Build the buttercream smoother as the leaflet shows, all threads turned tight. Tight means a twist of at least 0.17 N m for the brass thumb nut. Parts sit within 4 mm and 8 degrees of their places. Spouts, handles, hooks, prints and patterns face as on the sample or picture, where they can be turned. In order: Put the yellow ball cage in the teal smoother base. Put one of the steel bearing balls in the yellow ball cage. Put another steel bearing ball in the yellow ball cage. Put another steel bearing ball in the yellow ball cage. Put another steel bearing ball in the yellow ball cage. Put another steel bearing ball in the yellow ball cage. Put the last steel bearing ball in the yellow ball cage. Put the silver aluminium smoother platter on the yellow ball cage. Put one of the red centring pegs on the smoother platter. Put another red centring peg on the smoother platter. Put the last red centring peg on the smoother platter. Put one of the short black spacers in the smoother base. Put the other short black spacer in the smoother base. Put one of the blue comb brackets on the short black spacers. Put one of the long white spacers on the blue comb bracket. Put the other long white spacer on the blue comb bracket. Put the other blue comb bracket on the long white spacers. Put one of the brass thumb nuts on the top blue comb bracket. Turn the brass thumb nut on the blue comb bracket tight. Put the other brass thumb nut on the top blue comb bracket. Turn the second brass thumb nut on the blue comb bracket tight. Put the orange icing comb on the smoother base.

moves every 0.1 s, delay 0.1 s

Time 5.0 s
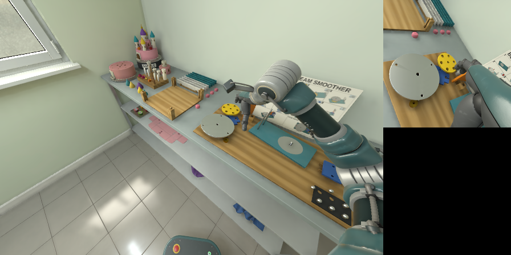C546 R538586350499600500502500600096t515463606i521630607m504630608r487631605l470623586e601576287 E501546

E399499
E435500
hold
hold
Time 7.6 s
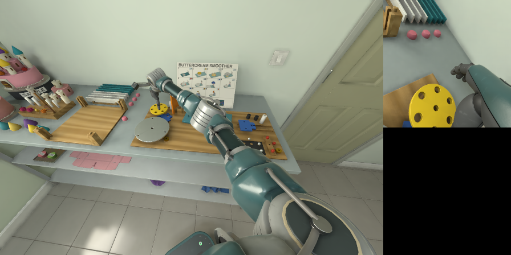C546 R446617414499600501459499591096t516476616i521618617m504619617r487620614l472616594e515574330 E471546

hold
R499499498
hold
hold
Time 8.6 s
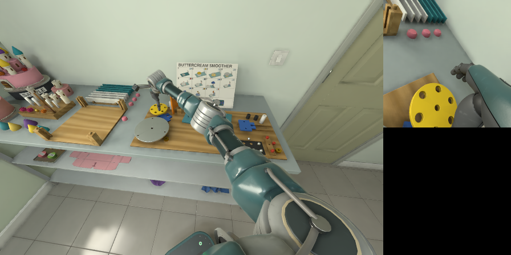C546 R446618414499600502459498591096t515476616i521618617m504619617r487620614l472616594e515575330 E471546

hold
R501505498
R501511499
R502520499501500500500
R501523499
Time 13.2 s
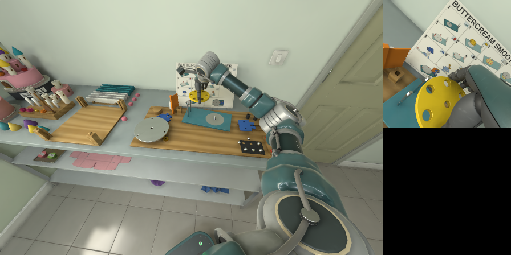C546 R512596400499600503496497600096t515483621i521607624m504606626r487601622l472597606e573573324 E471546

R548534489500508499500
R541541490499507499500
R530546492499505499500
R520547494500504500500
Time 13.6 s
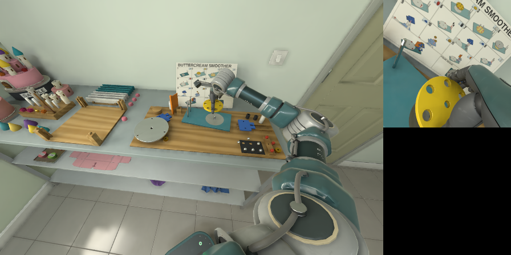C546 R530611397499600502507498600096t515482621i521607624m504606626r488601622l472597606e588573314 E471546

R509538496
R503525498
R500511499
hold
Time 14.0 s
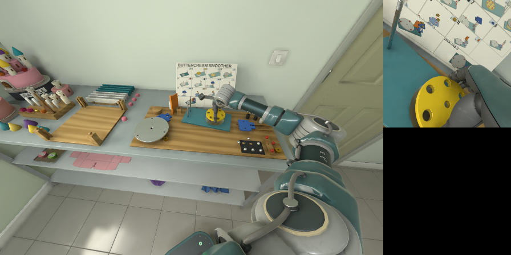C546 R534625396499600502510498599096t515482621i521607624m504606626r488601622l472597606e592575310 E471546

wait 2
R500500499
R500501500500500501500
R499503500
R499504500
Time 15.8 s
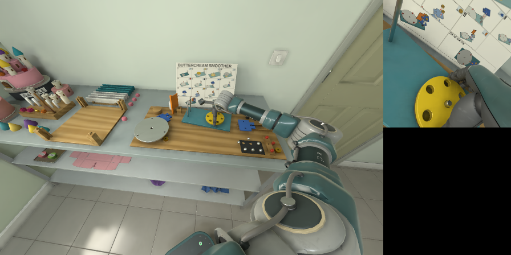C546 R534631396498600503510497599096t515482621i522607624m504606626r488601622l472598605e592577310 E471546

Rt500499500i500501500m500499500r500499500l500499500
Rm500501500r500501500l500501500
Rt500500499i500502499m500502499r500502500
Rt500499499i500503498m500503498r500503500
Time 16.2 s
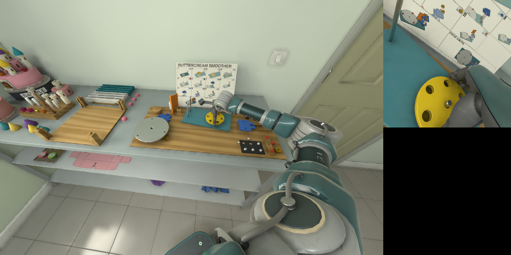C546 R534631396499600503510497599096t515480620i522607624m504606625r488602622l472598605e592577310 E471546

Rt500499499m500504498r500503500l500502499
Rt500494496i500511493m500510494r500512495l500510494
Rt500497498i500512492m500508496l501511493
Rt500500499i500508494r500509495l501507495
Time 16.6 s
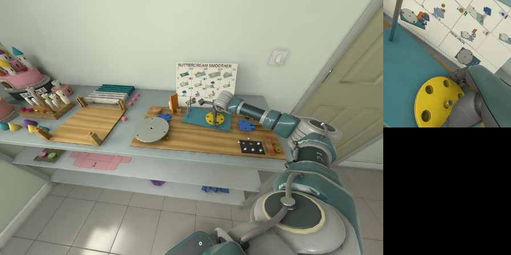C546 R534632396498600502510498599096t515477618i522611622m504612622r488608621l472603603e591577310 E471546

Rt500502501i500500499l500505496
Rl499504497
Rt500500499i499498502
R499496499
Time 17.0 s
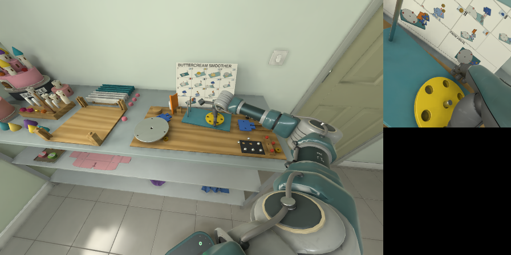C546 R534631396498600502510498599096t515477618i522617617m504617620r488616616l472613596e592577310 E471546

R499492499
R499488499i500499500
R500486498
R500489498
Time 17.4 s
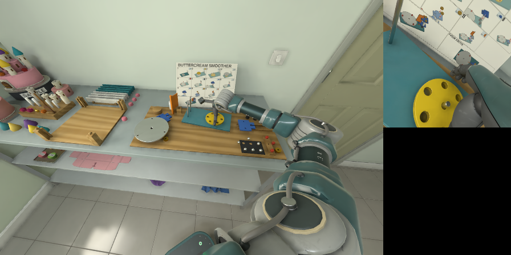C546 R534629396498600502510498599096t515477617i521616618m504617620r488617616l472614595e592576310 E471546

R500493499
hold
hold
hold
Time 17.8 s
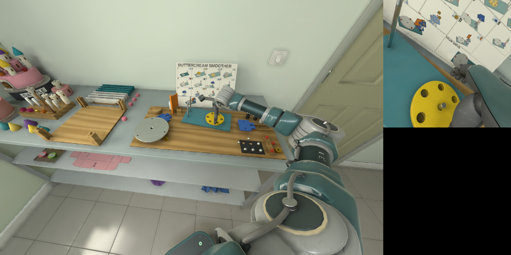C546 R534626396498600502510498599096t515477617i521616618m504617620r488617616l472614595e592575311 E471546

hold
hold
hold
R499500499
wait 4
Rt500501501i499499501m500492501r500499501
Rt501504503i497496503m500464499r499481503l501492505
Rt500508505i495492505m500442482r500442492l503462511
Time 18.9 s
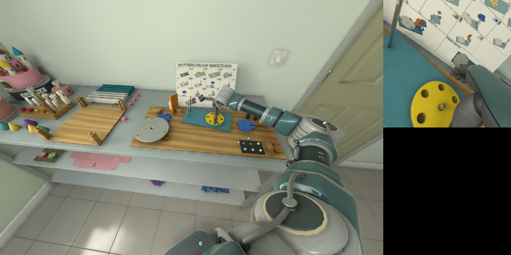C546 R534627396498600502510498599096t515477617i521615618m504615620r488616616l472614595e592576311 E471546

Rt500510505i496491504m502443463r502429462l506433492
Rt500507503m503466458r503451449l506439462
Rt500503501m502487473r502483466l504469457
Rl501494475
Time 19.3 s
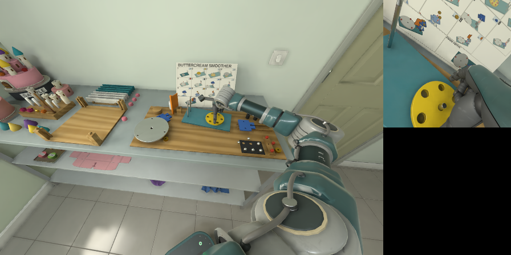C546 R534627396498600502510498599074t515487623i516606623m506547585r489542582l478545588e592576311 E471546

Rr500500498
Rr500501495l501500496
Rr500500498l501500498
Rr500500498l500500498
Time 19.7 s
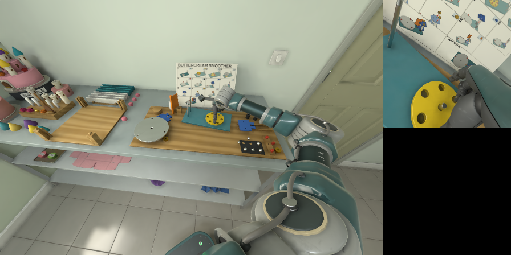C546 R534627396498600502510498599072t515488623i516605623m506544574r490540569l479539562e592576311 E471546

Rr500500499l500500499
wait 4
R500496498t500511502i500488502
R501493497t500516502i500483499
R505489494501502500500t500515498i500483494
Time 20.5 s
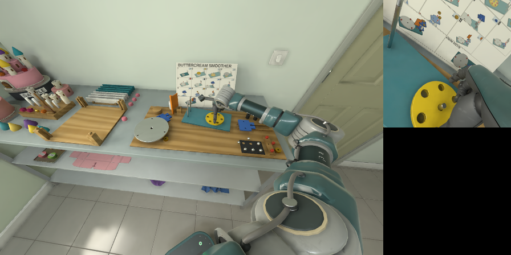C546 R534626396498600502510498599062t515494624i516598625m506544574r490540567l479539560e592576311 E471546

R510489489501504500500t500511492i500487486
R517491483500507500500t500511485i501489485
R522495478500509500500t500510485i501490490
R525499475500511500500t501511490i501490496
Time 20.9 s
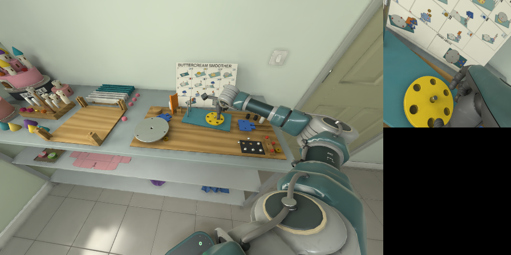C546 R539622392498600503517497599034t516512613i516577609m506544574r490540567l479539560e595572308 E471546

R526502474500512500500t501512496i500495500
R527503474500512500500t501510499i500495500
R527503474500512500500t500502499i500496500
R527503473499511499500t500499500
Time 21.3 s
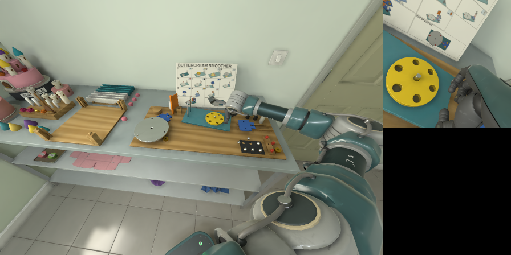C546 R550623382499600504532497595017t517525607i517569608m506544574r490540567l479539560e603565301 E471546

R527503473499511499500t500499500i500498500
R527503473500512500500t500503500
R527503473500512500500t500502499i500498499r500500499
R527502474500512500500t501506498i501493498m500500497r500500497l500500498
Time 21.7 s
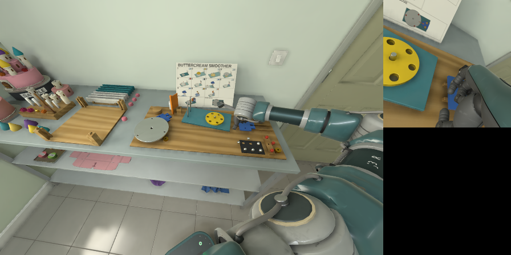C546 R561625372499600504547497588015t517525606i517567608m506544574r490540567l479539560e608556293 E471546

R527504474499511499500t500501500i500499500m499500500r500500499l501500500
R526505475500511500500t500500501i499502501m500500501r500500501
R524508476500510500500t500499501i499504501l500500501
R519511481500508500500
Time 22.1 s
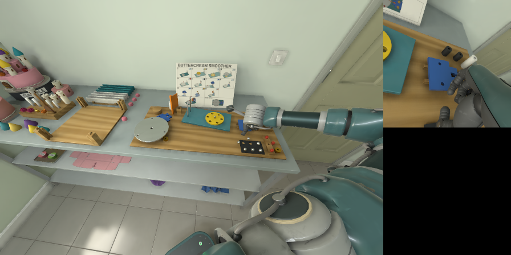C546 R572627362500600503561497580013t517527606i517566608m506543574r490540566l479539560e611546287 E471546

R513513487499506499500
R507512493
R502508497500502500500
R500504498
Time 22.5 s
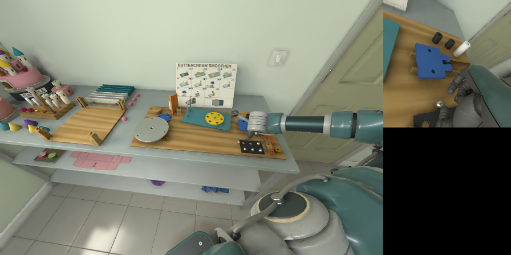C546 R577632358501600503566498575013t517527606i517567608m506544574r490540566l478539560e611543285 E471546

hold
hold
hold
R499505499
R499511499500499499500
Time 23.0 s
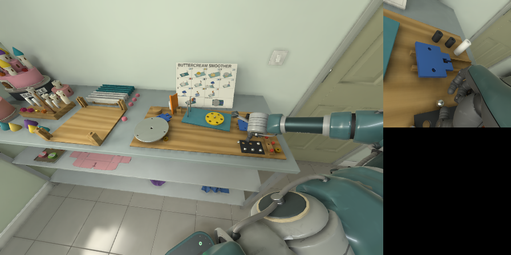C546 R577633358500600503567498575013t517527606i517567608m506544574r490540566l478539560e611543285 E471546

R499515499
R499514499
R499509499
hold
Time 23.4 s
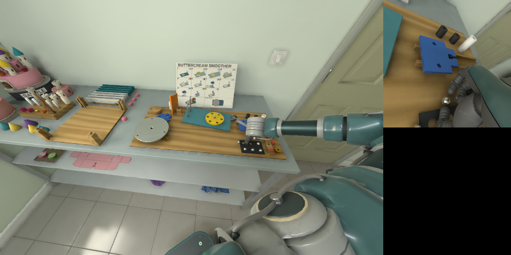C546 R577638358501600503566497575013t517527606i517567608m506544574r490540566l478539560e610546287 E471546

hold
R500502499t501502501i500497500
R500503500500501500500t501504501i501495500
hold
Ri501495500
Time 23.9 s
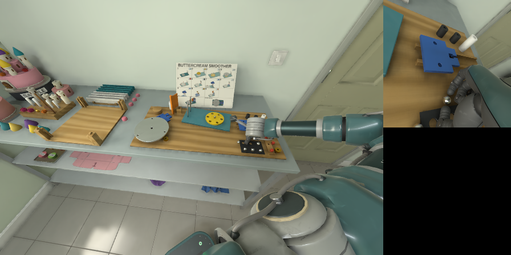C546 R577638358501600503566497575011t517529605i518564608m506544574r490540566l478539560e611546288 E471546

Ri500495500
Rt500502501i500495500
Rt500503501i500495500
Rt501501501i500499500
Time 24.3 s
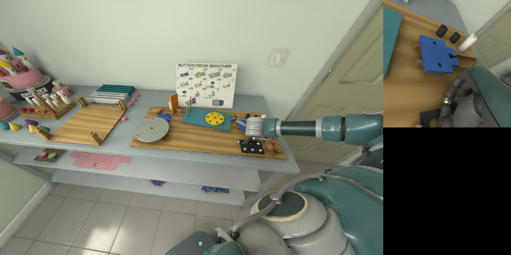C546 R577638358501600503566498575005t517531605i518559608m506544574r490540566l478539560e611547288 E471546

Rt501501500i500498498m500500499r500500499l500500499
R500501499t501502499i501496497m500500497r500500497l501500497
R499495500
R497487502i501495498m500500497r500500497l501501497
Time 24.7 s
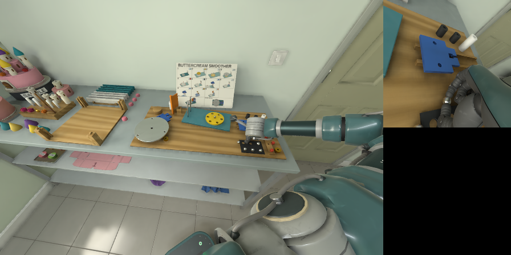C546 R577638358501600503566498575003t517533605i518558608m506544573r490540565l479539559e611547288 E471546

R487479513500501500500m500500497r500500497
R475477525t500502499m500500497r500500497l500500498
R465482537500502500500m500500497r500500497l500500498
R461489543500502500500
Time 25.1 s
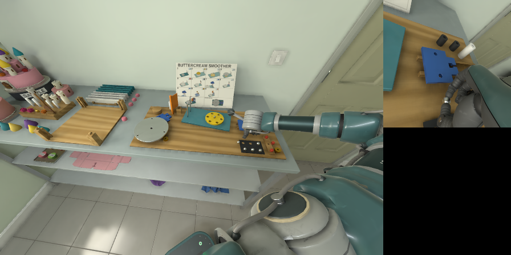C546 R572632363501600503567498574003t518533606i519558608m507544569r490540561l479540555e610550290 E471546

R459493545500503500500m500500497r500501498l500501498
R459493544
R460496542501503499500
R464501538m500501499r500501499l500501499
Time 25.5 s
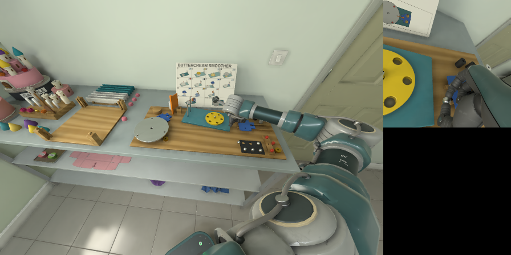C546 R557628381501600502569498572003t518533606i519558608m507544566r490540559l478540553e599571304 E471546

R475509525
R488512512501501500500
R497508503r499501499
hold
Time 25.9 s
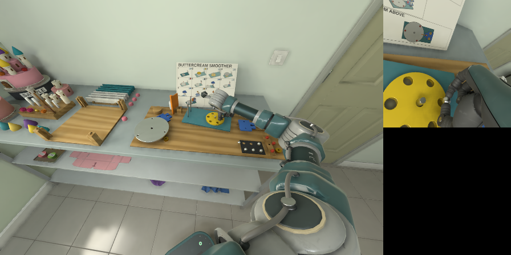C546 R546631392502600502571497570003t518533606i519558608m507545565r490541558l478541552e587581313 E471546

hold
hold
R499503499
R499506499
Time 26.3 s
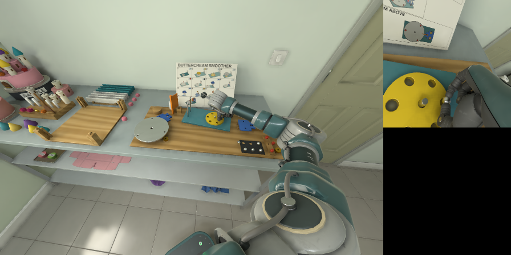C546 R546632393501600503571497570003t518533606i519558608m507545565r490542557l478541552e586581313 E471546

R499505498
hold
hold
hold
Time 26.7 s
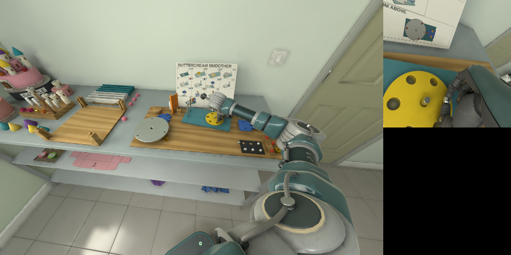C546 R546633393501600503571497570003t518533606i519558608m507545565r490542557l478541552e586582313 E471546

R500500499i500498499
Rt499500500i500499500
Rt500499500i500501500
Rt500498500i500502500
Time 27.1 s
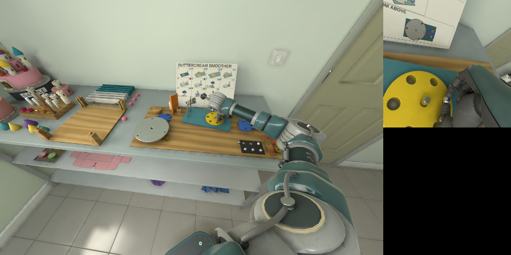C546 R546633393501600503571497570004t518533606i518558608m507545565r490542557l478541552e586582313 E471546

Rt500497500i500503500
Rt500497500
Rt500493500i499508500m500499504r500499502l500500502
Rt500493501i499509500m500500506r500499504l501497503
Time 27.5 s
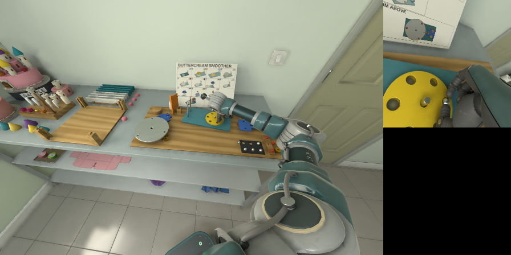C546 R546633393501600503571497570008t518530605i518561607m507545565r490542557l478541552e586582313 E471546

Rt499493501i498508500m500499507l501498504
Rm500500505l500500502
R499497498t500500501i500499500m500500504r500500505l500500504
R500490497t501509498i502490497m499500500r500500503l501500502
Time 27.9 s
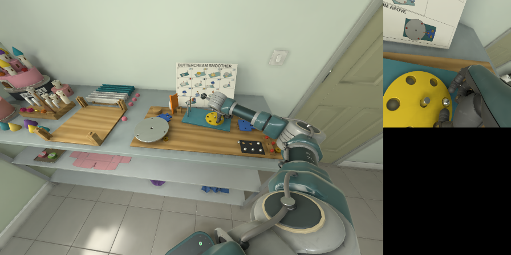C546 R546633393501600503571497570019t517523606i517570607m507544573r490541561l478540556e586582313 E471546

R504485488t501518494i503483493m500500497r500500499l501500499
R510482473500502500500t502521491i504481490
R516487458500503500500t500495502i499507503m500500502r500500502l500500502
R519493449500504500500r500500502l500499503
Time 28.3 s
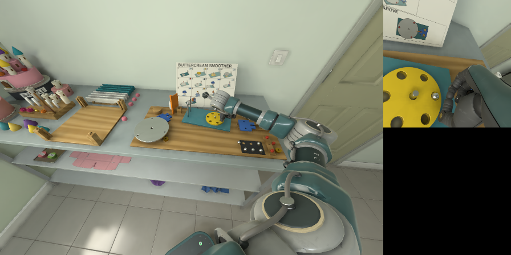C546 R549628386501600503572497569000t518540601i520553601m506544571r490541562l479540556e590579311 E471546

R520499445500504500500t499488505r500500502
R520501444499504500500i499504502r500500502
R520504446499504500500
R519508449499504500500
